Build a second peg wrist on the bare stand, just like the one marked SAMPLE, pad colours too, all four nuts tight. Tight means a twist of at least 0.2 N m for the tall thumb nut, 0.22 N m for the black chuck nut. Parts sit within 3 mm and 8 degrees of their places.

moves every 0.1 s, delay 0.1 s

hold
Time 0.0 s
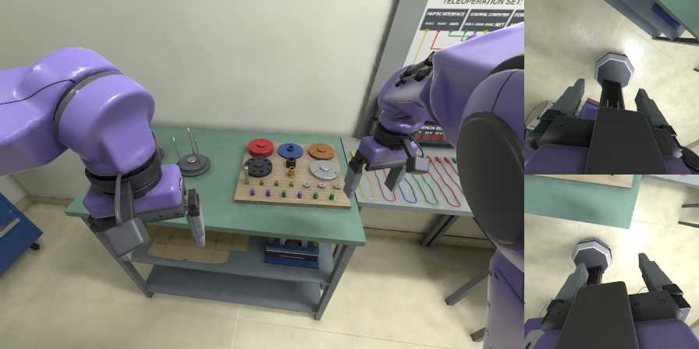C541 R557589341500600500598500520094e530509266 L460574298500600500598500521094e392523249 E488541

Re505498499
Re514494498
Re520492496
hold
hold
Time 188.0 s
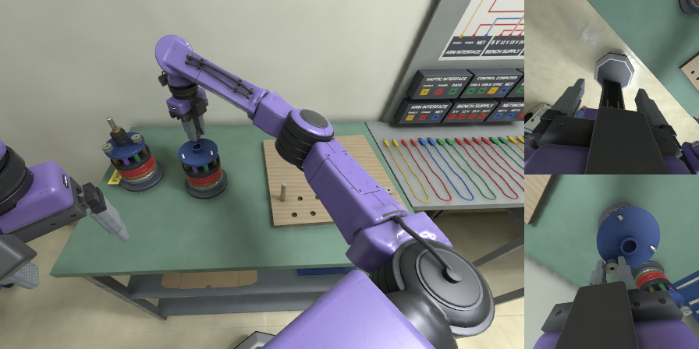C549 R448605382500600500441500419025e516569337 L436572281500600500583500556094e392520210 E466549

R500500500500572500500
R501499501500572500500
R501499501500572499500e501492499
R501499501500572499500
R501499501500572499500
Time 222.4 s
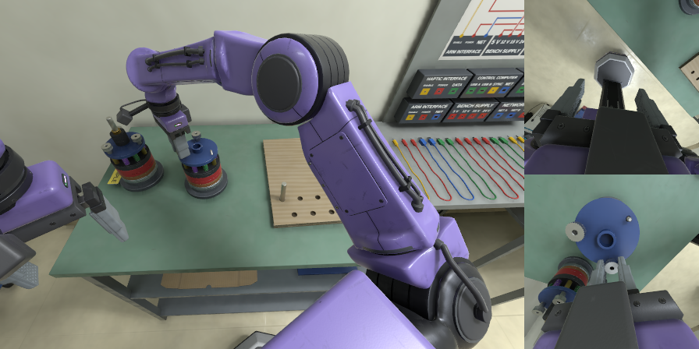C549 R442604364500600499564500423024e507529316 L436571281500600500583500556094e392520209 E466549

R500500500500445500500e511507514
R500501500500431500500
R500500501500427500500
R501500500500427500500
R501500500500427500500e511511515
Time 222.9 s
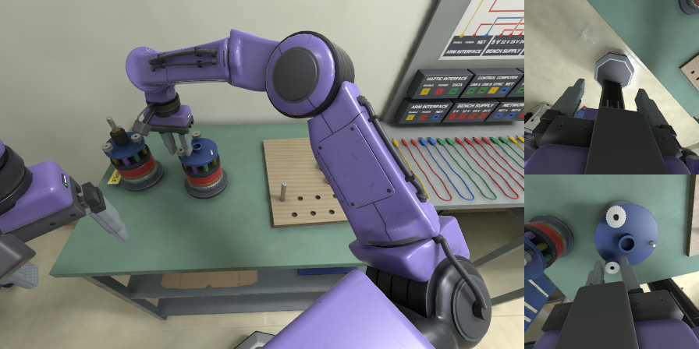C549 R442604364500600500599500490032e511532320 L436572281500600500583500556094e392520209 E466549

R500500499500428500500
R500500500500428500500e510514515
R500500500500428500500
R500500500500427500500
R500500500501427500500e508515512
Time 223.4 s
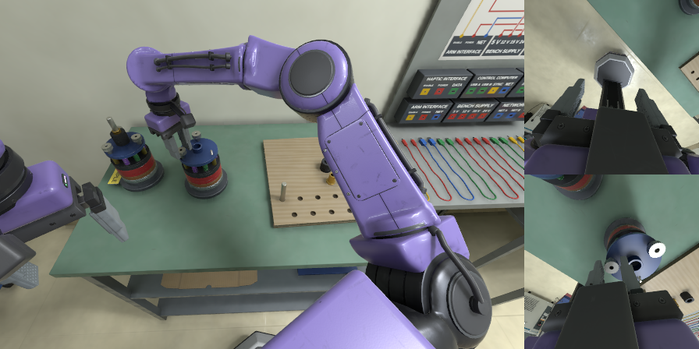C549 R442604364500600500554500584032e516537327 L436572281500600500583500556094e392520210 E466549

R500501500501427500500
R500500500500427500500
R501500500500427500500e506515510
R501500500500428500500
R501501500500428500500e505518510
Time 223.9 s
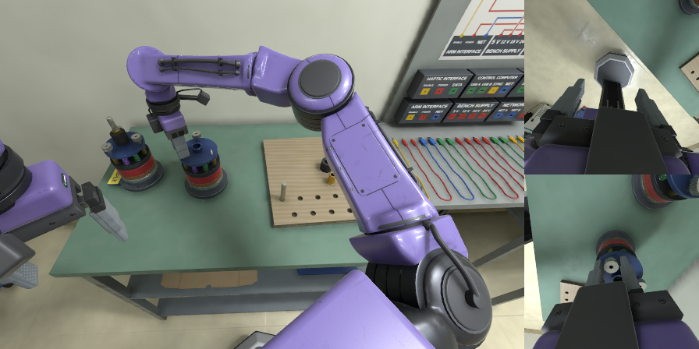C549 R442604365500600500439500579032e519543331 L436571281500600500583500556094e392520209 E466549

R500500500500428500500
R500500500500427500500
R500500500501427500500e503517507
R500500500500427500500
R500500500500427500500
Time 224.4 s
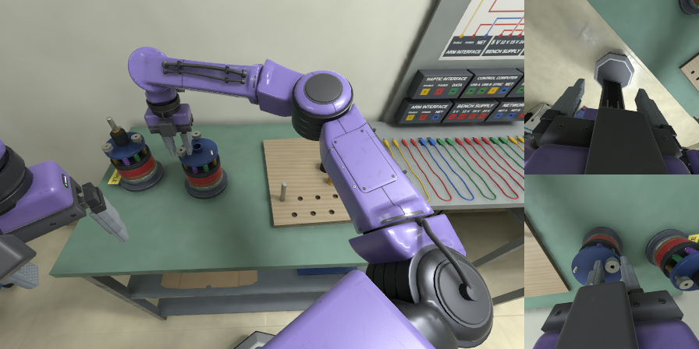C549 R442604364500600500400500491032e520551335 L436572281500600500583500556094e392520210 E466549

R500500500500427500500e500518505
R500501499500427501500
R500500499500430501500
R500500500500440500500
R500500500500454500500
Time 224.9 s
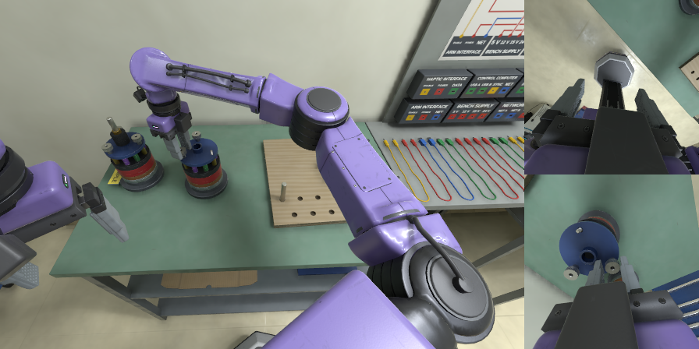C549 R442604364500600500463500407032e521558337 L436572281500600500583500556094e392520210 E466549

R500500500500473500500
R500500500500488500500
hold
hold
hold
R500500500500512500481e500501500
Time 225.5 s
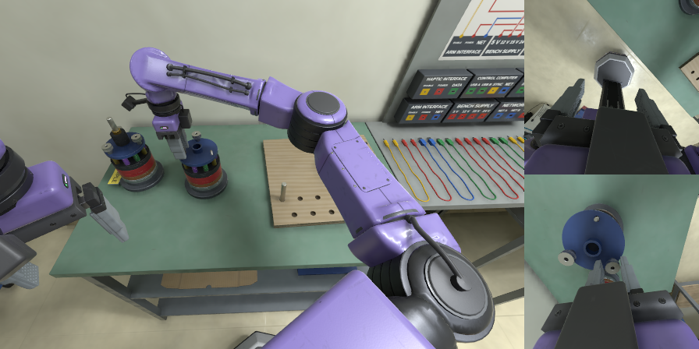C549 R442604364500600500505500400032e521560337 L436572281500600500583500556094e392520210 E466549

R500500500500526500500
R500500500500546500500
R500500501500560500500e500488498
R500500501500569500500
R500500501500572500500
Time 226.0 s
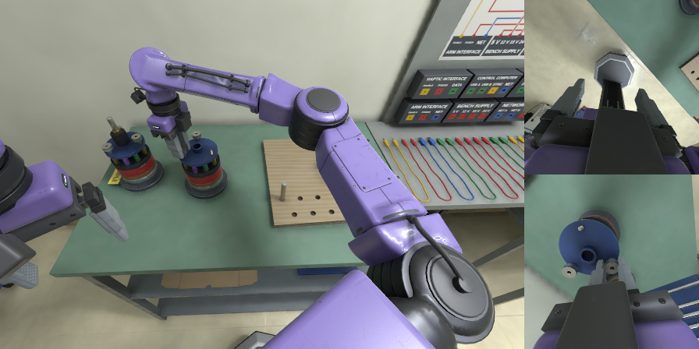C549 R442604364500600500461500408025e521558337 L436571281500600500583500556094e392520210 E466549

R500500501500573500500
R500499501500572500500e499484495
R500499501500572500500
R500499501500572500500
R501499501500573500500e496484494
